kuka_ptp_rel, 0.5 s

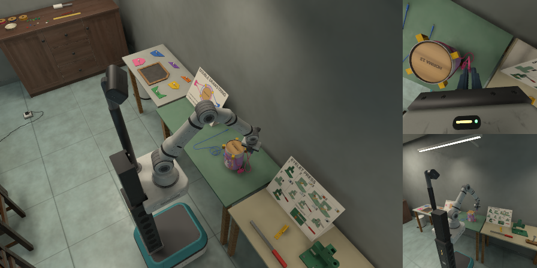R joints 16 34 105 16 34 -60, 609 -117 238, 18 11 -98, 52 -85 0, 7. Torso joints 611. Base. Camera -224 -936 1718, 33 57 -76, 86 -52 -2

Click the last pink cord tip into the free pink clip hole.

PTP_REL {A1 9.72, A2 12.91, A3 -5.84, A4 30.27, A5 12.73, A6 -62.70}
GRIP(0.0)
